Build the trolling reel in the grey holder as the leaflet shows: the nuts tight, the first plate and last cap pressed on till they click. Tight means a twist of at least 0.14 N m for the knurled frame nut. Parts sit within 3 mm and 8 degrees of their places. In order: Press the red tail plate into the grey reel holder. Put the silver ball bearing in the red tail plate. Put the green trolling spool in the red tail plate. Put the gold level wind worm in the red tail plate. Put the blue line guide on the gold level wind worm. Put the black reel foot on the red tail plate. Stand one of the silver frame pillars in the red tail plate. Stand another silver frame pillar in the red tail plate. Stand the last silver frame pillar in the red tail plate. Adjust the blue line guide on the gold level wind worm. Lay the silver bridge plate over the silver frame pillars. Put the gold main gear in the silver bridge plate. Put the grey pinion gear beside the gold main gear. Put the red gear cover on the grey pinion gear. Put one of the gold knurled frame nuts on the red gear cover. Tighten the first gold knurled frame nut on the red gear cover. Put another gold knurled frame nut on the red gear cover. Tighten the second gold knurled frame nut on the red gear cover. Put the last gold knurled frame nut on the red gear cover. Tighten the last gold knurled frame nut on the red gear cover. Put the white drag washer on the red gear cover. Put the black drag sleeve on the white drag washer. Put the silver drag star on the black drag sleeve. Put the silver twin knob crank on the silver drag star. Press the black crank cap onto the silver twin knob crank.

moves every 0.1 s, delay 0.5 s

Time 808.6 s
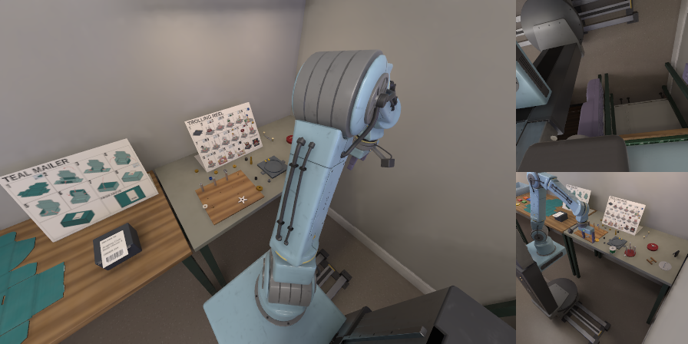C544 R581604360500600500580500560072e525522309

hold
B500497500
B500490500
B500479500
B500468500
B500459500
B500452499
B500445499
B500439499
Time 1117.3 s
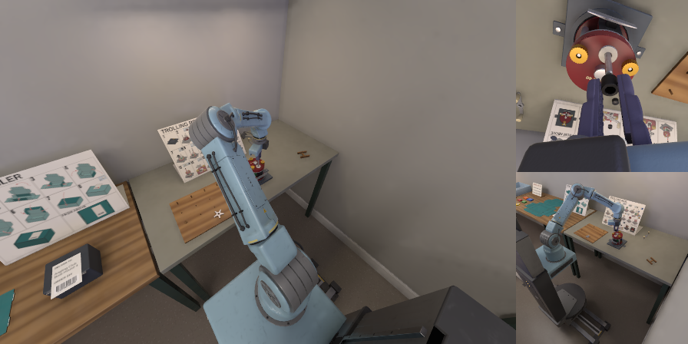C544 R502639418500600501462501408015e470560348

R500513500501500500500
R500515500
R500515499
R500512500
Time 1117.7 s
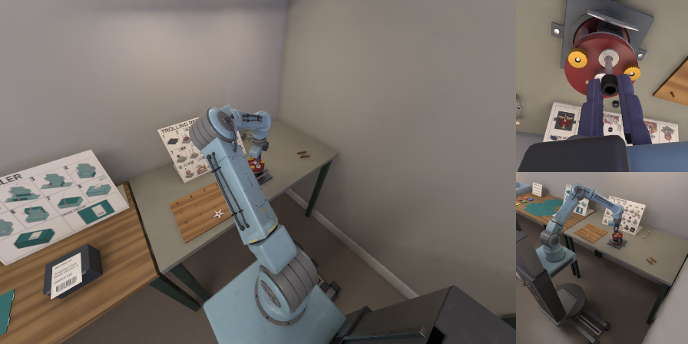C544 R501642418500600500461500408015e469561349

R500508500
hold
hold
hold
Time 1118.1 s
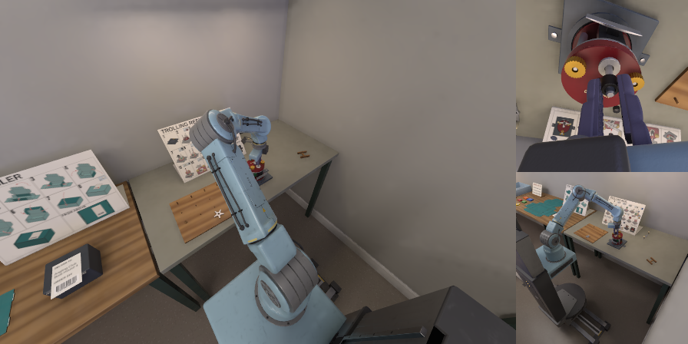C544 R501648418500600501461501408015e468563350

hold
hold
hold
hold
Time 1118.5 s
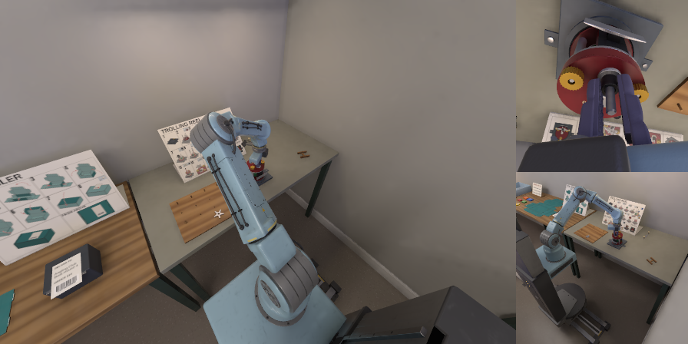C544 R501650418500600501462501408015e468564351

R499500500500500500510
R499500500500500500506
R500500500
hold
R500499500
R500499501
R501494502
R501485501
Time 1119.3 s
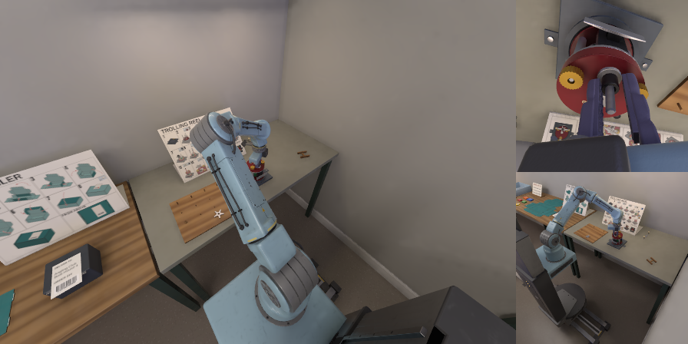C544 R501650418500600501461501408021e468564351

R500476500
R500470500
R500472501
R500480500
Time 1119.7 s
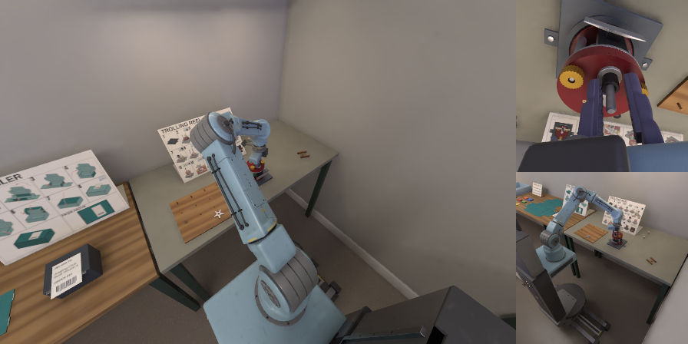C544 R501650418500600501462501408021e469564351

R500489500
R500496500
hold
hold
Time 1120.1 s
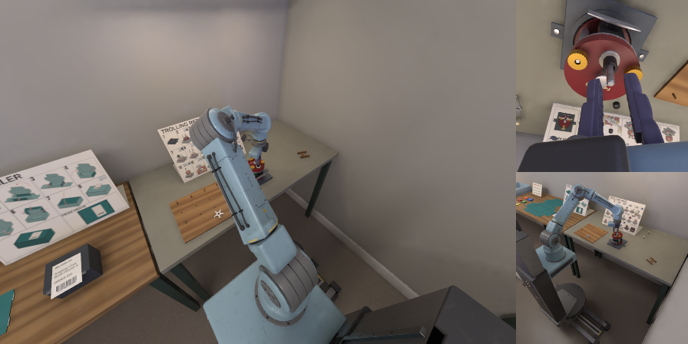C544 R502639418500600501462501408021e470559348

R500500500
B500499500
B500494500
B501484500
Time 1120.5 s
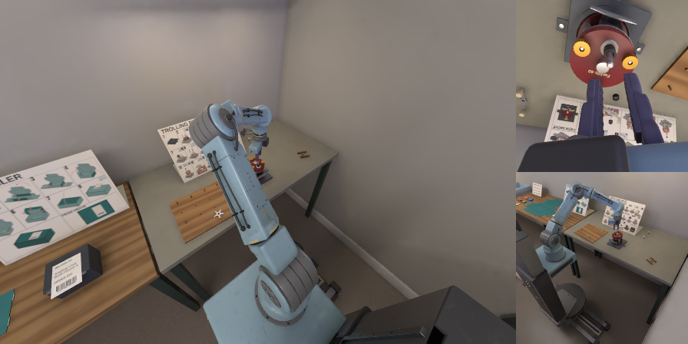C544 R501635418500600501461501408021e471557347

B501472500
B500461500
B500452500
B501446500
B501440500
B501436500
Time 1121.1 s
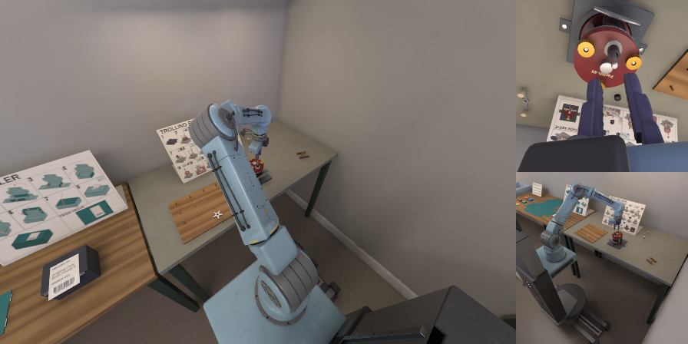C544 R502635418500600501461501408021e473557348

B501436500
B500438500
B501441500
B501445500
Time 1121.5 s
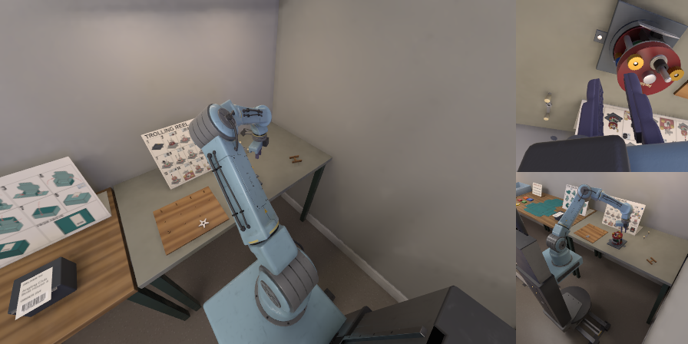C544 R502635418500600501461501408021e474557349

B500452500
B501463499
B501471500
B500483500
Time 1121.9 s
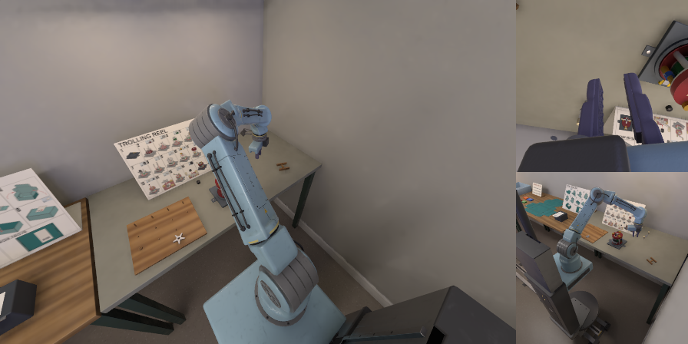C544 R501635418500600501461501408021e473557349

hold
hold
hold
hold
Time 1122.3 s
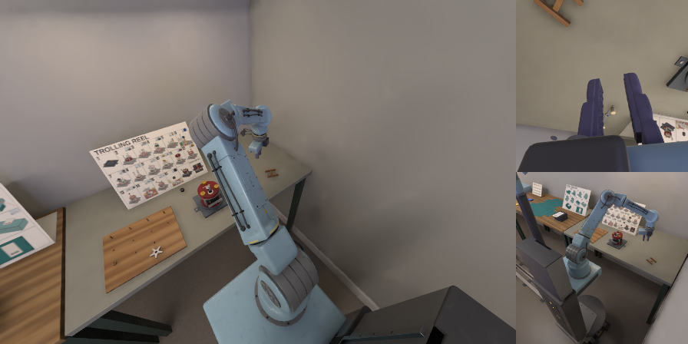C544 R501635418500600501462501408021e472557347

hold
hold
R491500492500497500500
R481500482500494500500
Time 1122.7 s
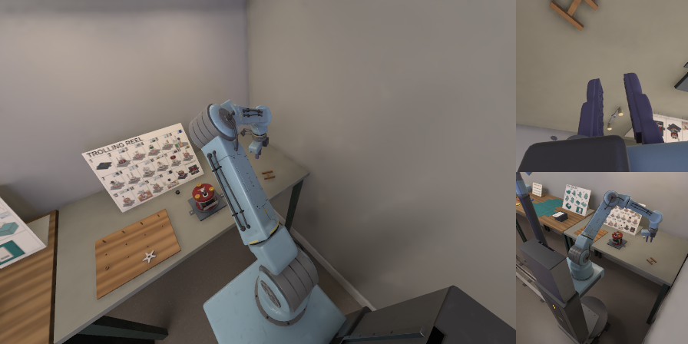C544 R501635418500600501462501408021e471557347

R471499473500490500500
R465500467500487500500
R462500464500485500500
R461500463500484500500
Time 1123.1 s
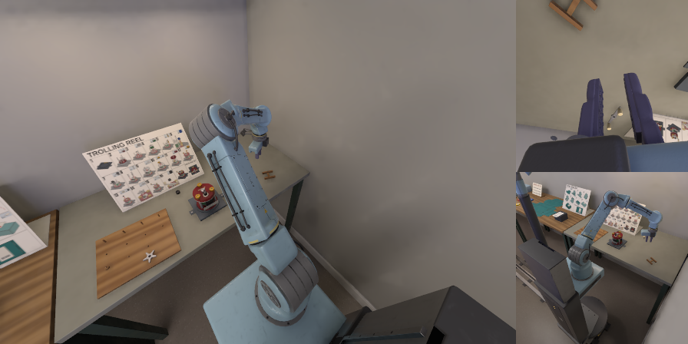C544 R500635417500600501463501407021e470556345

R462500465500483500500
R462501465499482500530
R462501464499481500500
R464501465500481500500
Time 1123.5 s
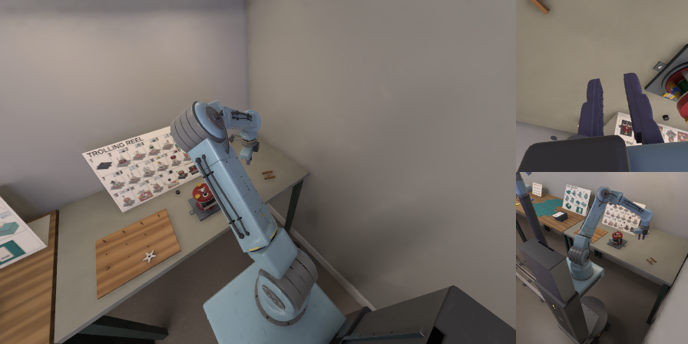C544 R486635403500600502481502402021e464549332

R464502466500480499500
R463503466500480499500e493494473
R462504465500480500500e494495474
R463505465499479500500e496495476
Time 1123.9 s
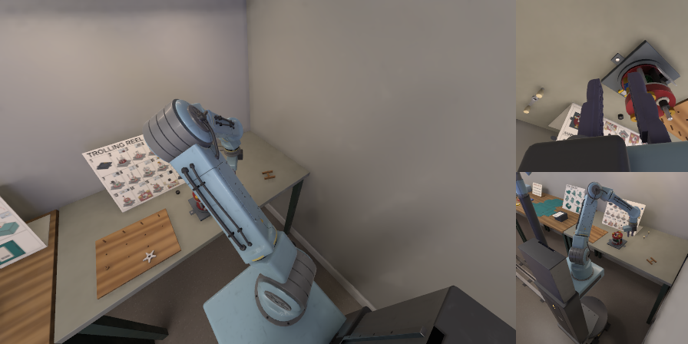C544 R469635388499600501507501400036e461543318

R464505465499479500500e497496478
R465506466500479500500
R465506466500480500500
R464507465500479500500
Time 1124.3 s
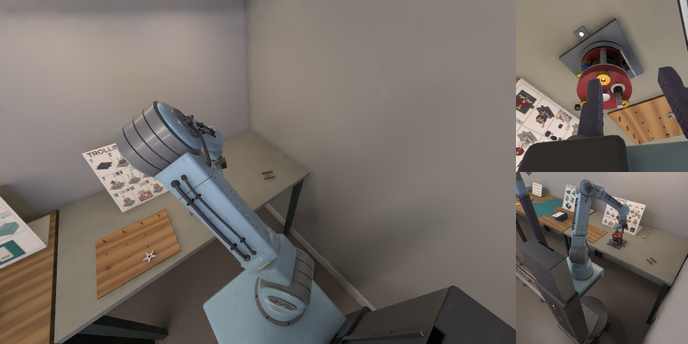C544 R453637374500600501537501407051e459540306

R463508465500479500500
R464509465500479500500
R465511465500480500500
R465512465500480500500
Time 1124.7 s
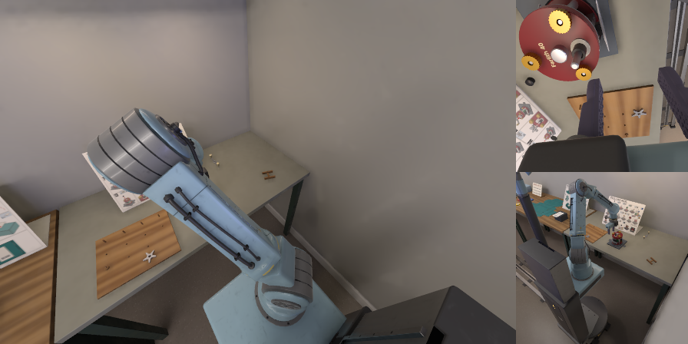C544 R437639359500600501564501423051e457539297

R465513465500480500500
R465514465499481500500
R466516465499482500500
R466519465500482500500
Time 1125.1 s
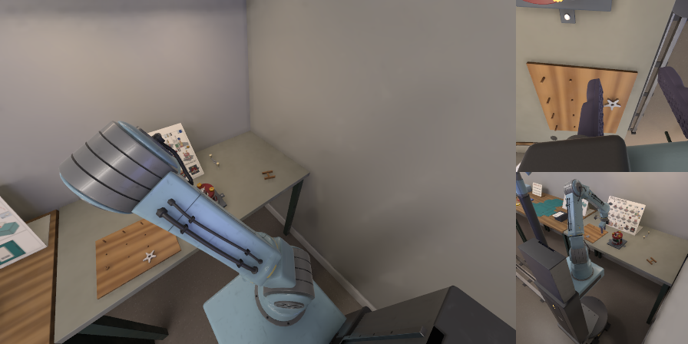C544 R422643344500600501584501446051e454540290

R466524466500483500500
R468527469500484501500
R473530473500486501500e479523489
R479531478500488500500
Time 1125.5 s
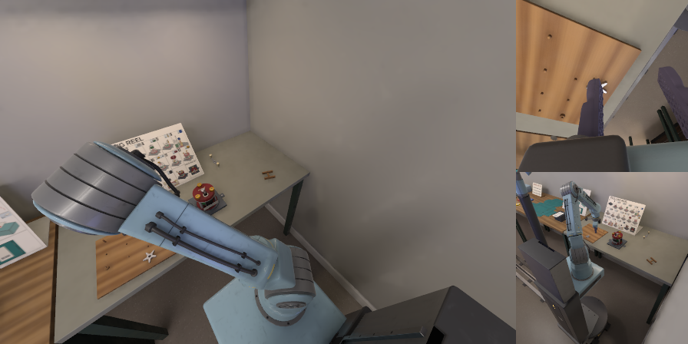C544 R406649329500600500596500472051e448544284

R488527487500491500500
R495520495500495500500
R499510498500498500500
hold
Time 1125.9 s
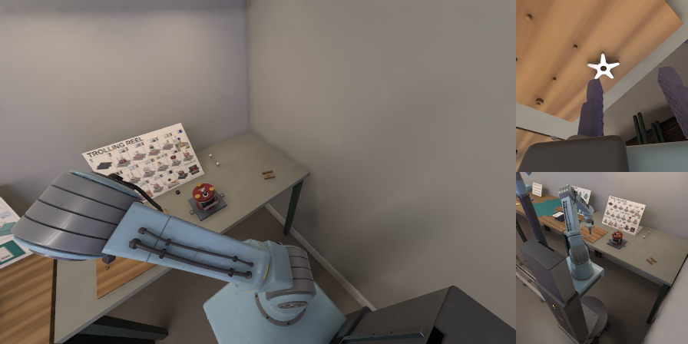C544 R393661316500600501600500496051e439553279

hold
hold
R500503501
R501507501
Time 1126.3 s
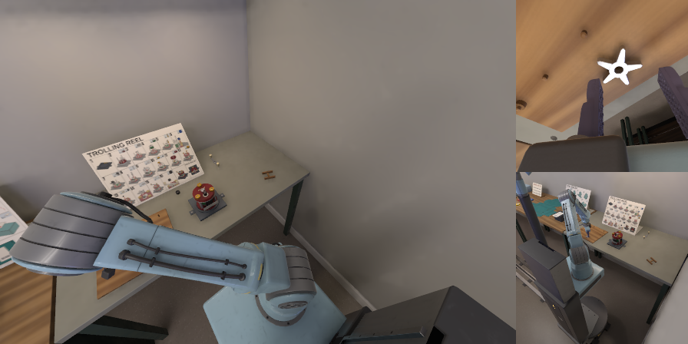C544 R389670312500600501600500505051e434559279

R501510501500499501500
R501511500
R500508500500500500500
R500505499
R500505500
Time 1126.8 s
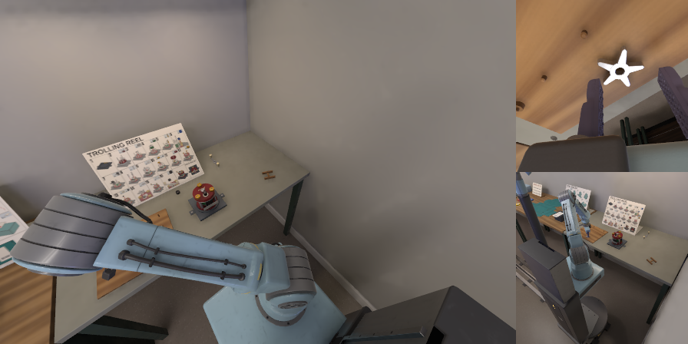C544 R389671312500600501600500505051e434560279

R501505500500500500484
hold
hold
hold
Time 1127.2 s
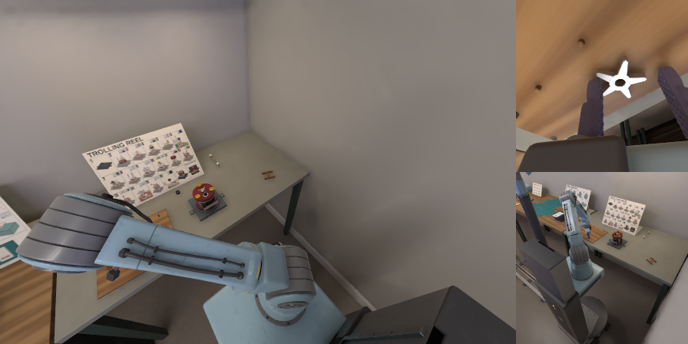C544 R389674313499600501600501505051e433561280

hold
R500505499499500499497
hold
R500505499500500500490
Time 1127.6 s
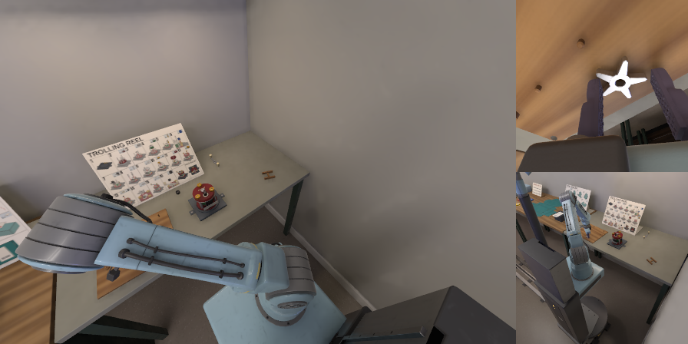C544 R390674313499600501600501505041e433561280

R499505499500500500490
hold
R499505499500500500510
hold
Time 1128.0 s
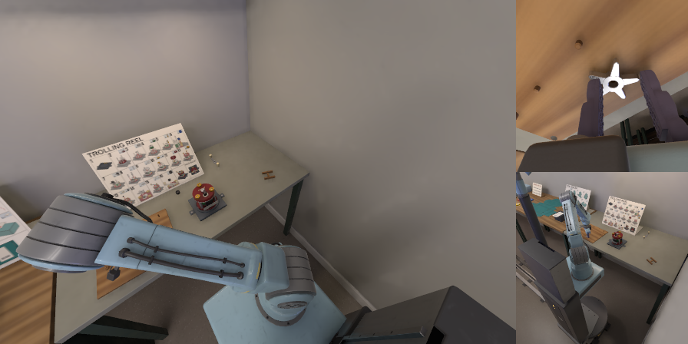C544 R390674313499600501600500505035e433561280

hold
hold
R500500500
hold
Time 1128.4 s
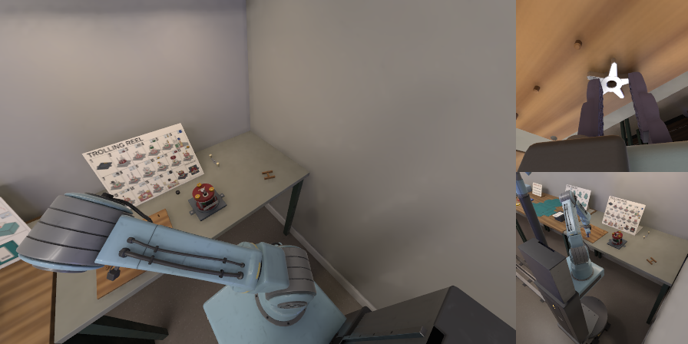C544 R390673313500600501600500505025e433561280

hold
hold
hold
R499499500500500500516
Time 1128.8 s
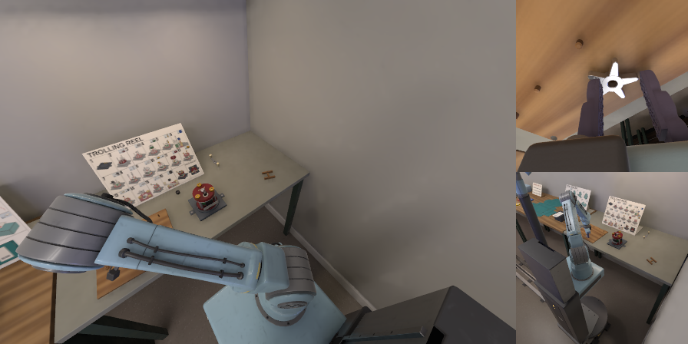C544 R390673313500600501600500505035e433561280

R499498500
R498497499500497500500
R496497498500495500500
R494499498500496500500
R494500498
hold
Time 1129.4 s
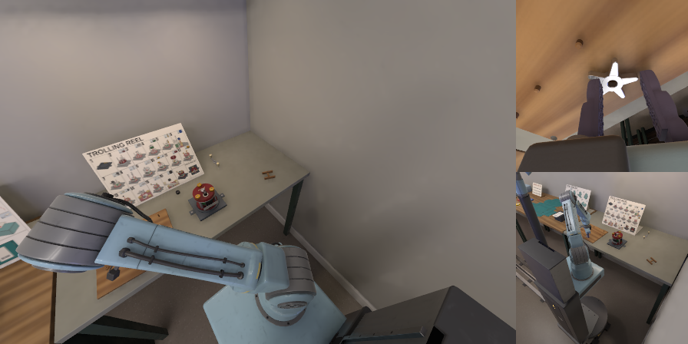C544 R390673313499600501600501505042e433561280

hold
hold
R500503500
R500506501
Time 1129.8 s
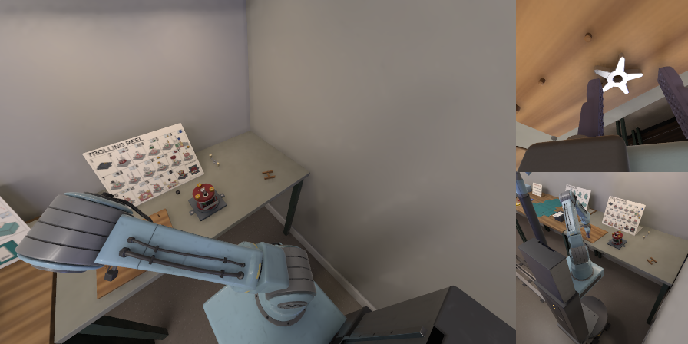C544 R388672312499600501599500510051e433561280

R500508501
R500506500
hold
R500501500
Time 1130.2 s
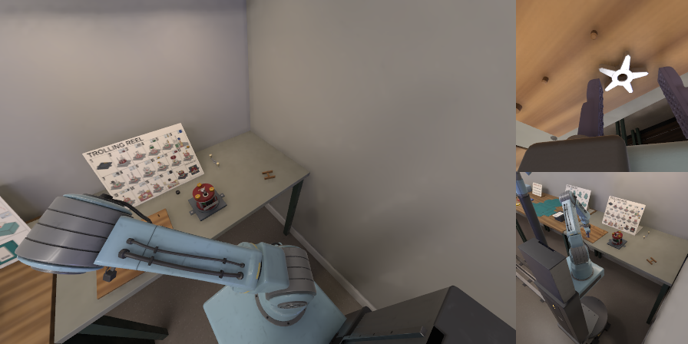C544 R387673312499600501599501510051e433561280

hold
hold
R502500500
R504500500500500500484
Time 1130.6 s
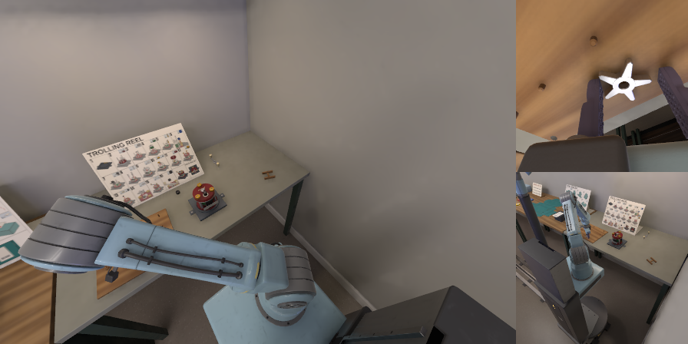C544 R387675312499600501599501510051e432563281

hold
hold
hold
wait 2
R500500500500500500490
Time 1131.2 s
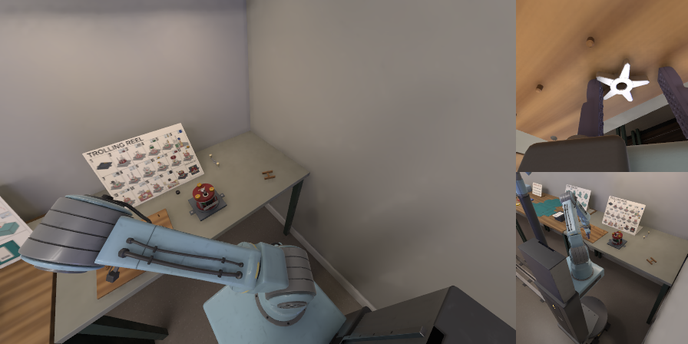C544 R388675312499600501599501510046e432562281

hold
hold
hold
hold
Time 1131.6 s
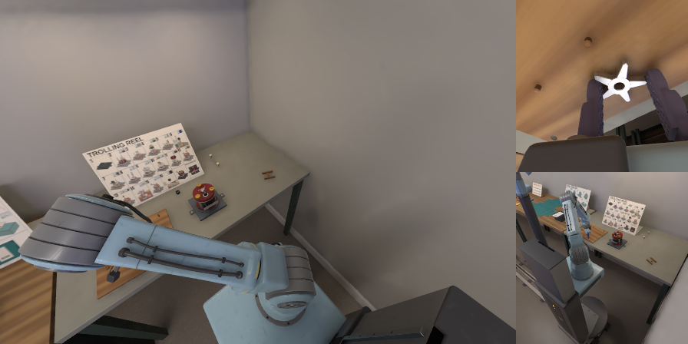C544 R388675312499600501599501510040e432562281

R500488501
R501474501500499500500
R504461504500497500500
R507454508500494499500
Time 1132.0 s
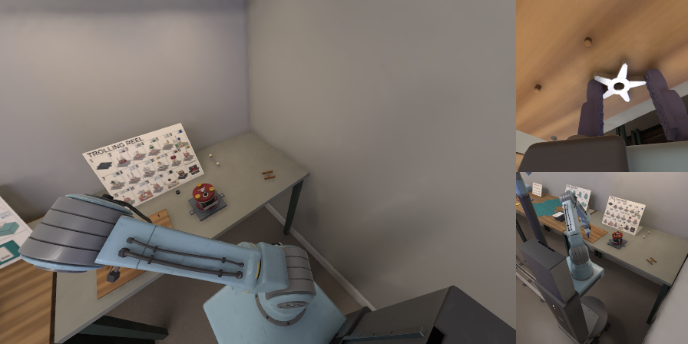C544 R388675312499600501599501510040e432562281

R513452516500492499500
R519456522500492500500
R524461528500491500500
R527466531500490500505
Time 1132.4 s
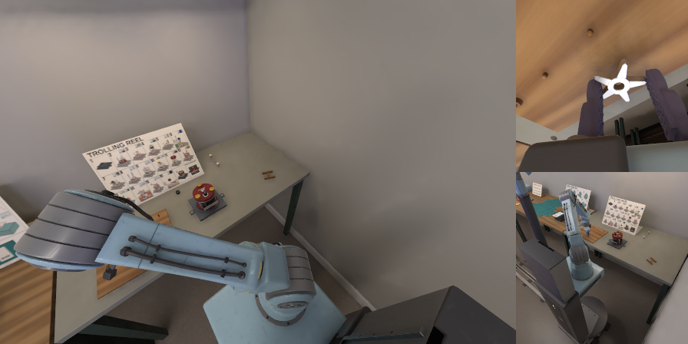C544 R389665313499600501599501512040e437556280

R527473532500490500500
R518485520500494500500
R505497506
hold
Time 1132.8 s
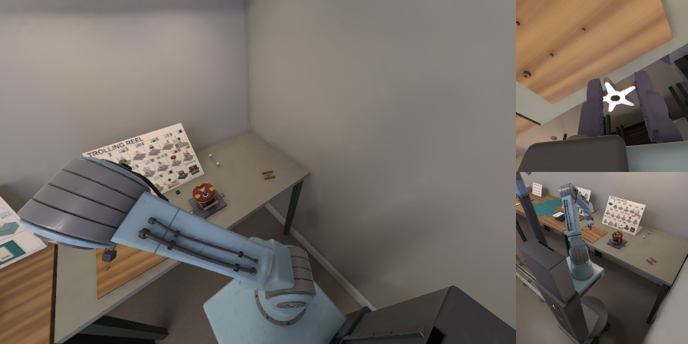C544 R397646322500600501597500524030e448544284

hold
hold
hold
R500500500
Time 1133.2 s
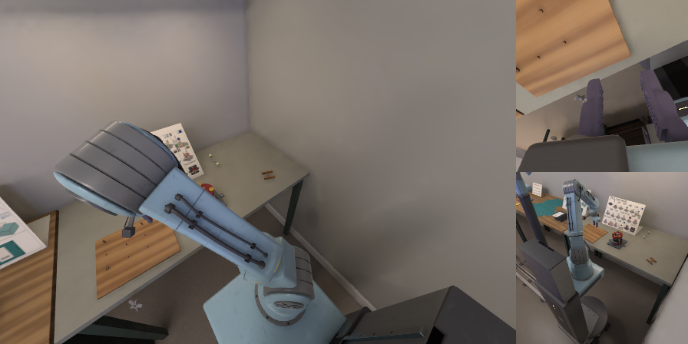C544 R405639330499600501594500534035e456538290

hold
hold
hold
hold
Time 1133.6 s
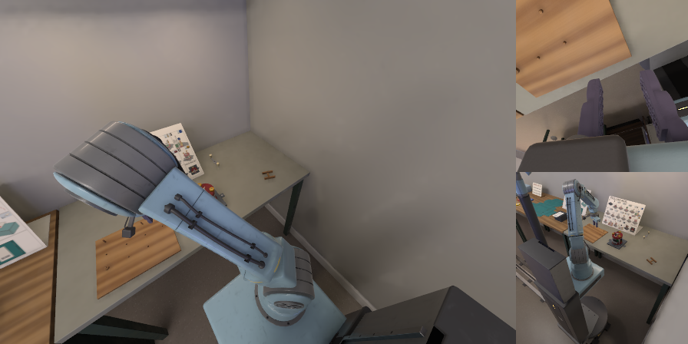C544 R405639330500600501594500533035e455538290

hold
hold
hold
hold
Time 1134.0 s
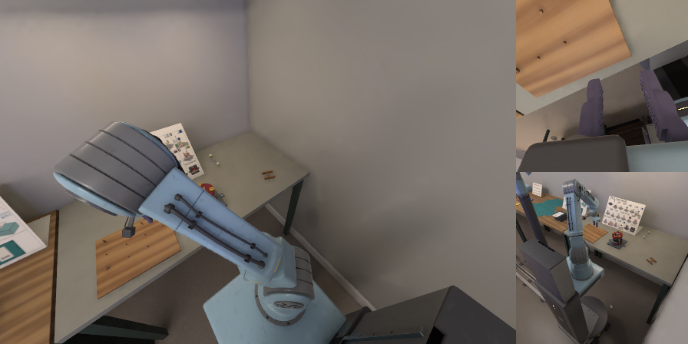C544 R405639330500600501594500533035e455538289

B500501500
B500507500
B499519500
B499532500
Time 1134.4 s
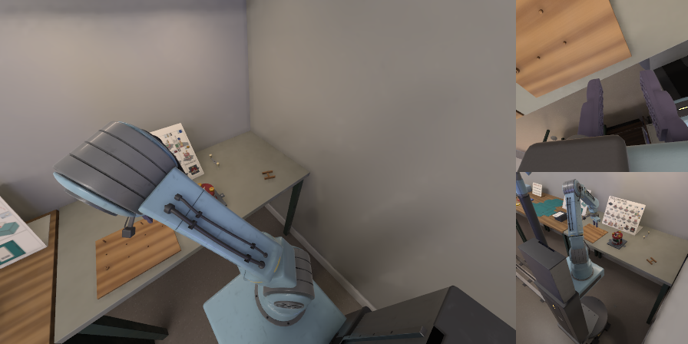C544 R405639330500600501594500533035e455538289

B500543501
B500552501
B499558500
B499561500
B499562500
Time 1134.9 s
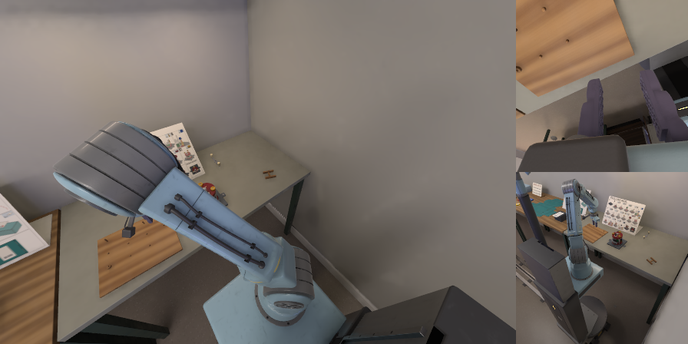C544 R404639330499600501594500533035e453538288

B499560501
B500555501
B500548500
B499540500
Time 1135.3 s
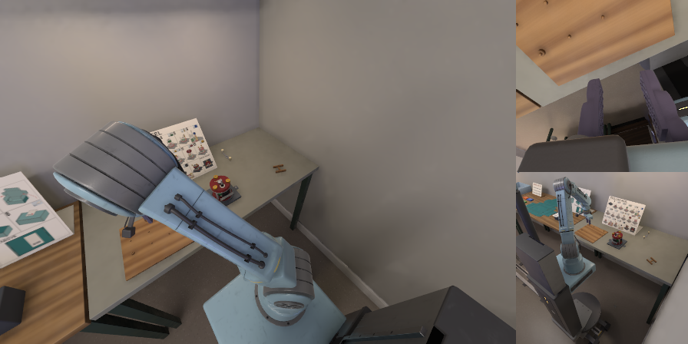C544 R405639330500600501594500533035e453538288

B499529500
B500516500
hold
hold
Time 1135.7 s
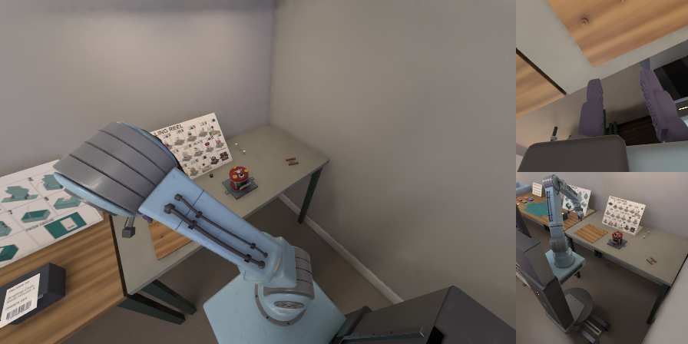C544 R405639330500600501594500533035e454538288

hold
hold
hold
hold
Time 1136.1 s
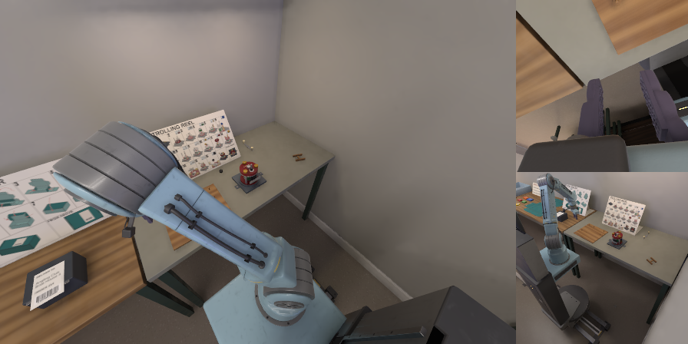C544 R405639330500600501594500533035e456538290

R505499504500501500500
R511498508500502500500
R518496513500504500500
R525495517500505500503
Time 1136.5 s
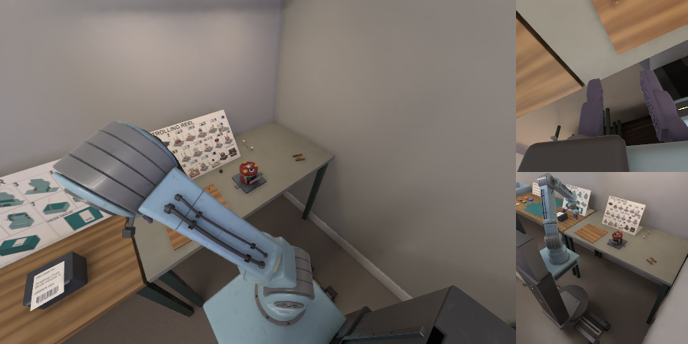C544 R405639330500600501594500533035e455538289

R536493524500508500500
R547492531500510500500
R553492533500510500500
R553493531500510500500
